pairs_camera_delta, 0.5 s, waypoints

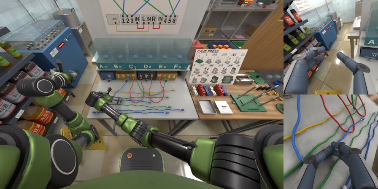R -185 43 778, 67 17 73, 66 33 -68, 0, tips 0 -2 146, 12 9 147, -12 10 145. L -449 -132 551, -54 -43 72, 83 -10 55, 30, tips 0 24 145, 12 -23 147, -12 -23 147. Base. Head 0 55. Camera 1503, 0 -57 -82

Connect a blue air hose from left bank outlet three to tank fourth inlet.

R: position x=+1 y=+0 z=+0 grip=+38 thumb thumb_x=+0 thumb_y=-32 thumb_z=-3 index index_x=+0 index_y=+17 index_z=-1 middle middle_x=+0 middle_y=+19 middle_z=+1 | L: position x=+0 y=+0 z=+0 grip=+1 thumb thumb_x=+0 thumb_y=+0 thumb_z=+0 index index_x=+0 index_y=+0 index_z=+0 middle middle_x=+0 middle_y=+0 middle_z=+0 | base forward=+0 left=+0 turn_left=+0.0
